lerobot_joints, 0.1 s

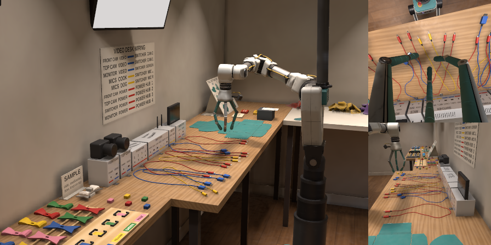R joints 111 31 -93 123 107 -87 42, 458 -22 168, 0 0 -100, 65 76 0, 41, tips 0 -41 200, 17 10 199, -17 10 199. Torso joints 335. Base. Camera -155 2176 717, 35 -91 -22, -93 -36 0
{"j1.pos": 111.3, "j2.pos": 31.5, "j3.pos": -93.2, "j4.pos": 123.3, "j5.pos": 106.6, "j6.pos": -87.0, "j7.pos": 41.6, "grip.pos": 23, "thumb_x.pos": 0.0, "thumb_y.pos": -40.7, "thumb_z.pos": 199.8, "index_x.pos": 17.2, "index_y.pos": 9.7, "index_z.pos": 199.4, "middle_x.pos": -17.2, "middle_y.pos": 9.7, "middle_z.pos": 199.4, "t1.pos": 334.5, "forward.pos": 0.0, "left.pos": 0.0, "turn_left.pos": 0.0}

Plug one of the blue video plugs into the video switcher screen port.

{"j1.pos": 107.0, "j2.pos": 39.0, "j3.pos": -98.2, "j4.pos": 125.3, "j5.pos": 99.2, "j6.pos": -84.7, "j7.pos": 44.0, "grip.pos": 23, "thumb_x.pos": 0.0, "thumb_y.pos": -40.5, "thumb_z.pos": 199.7, "index_x.pos": 17.2, "index_y.pos": 9.7, "index_z.pos": 199.6, "middle_x.pos": -17.2, "middle_y.pos": 9.7, "middle_z.pos": 199.6, "t1.pos": 334.5, "forward.pos": 0.1, "left.pos": 0.0, "turn_left.pos": 0.0}
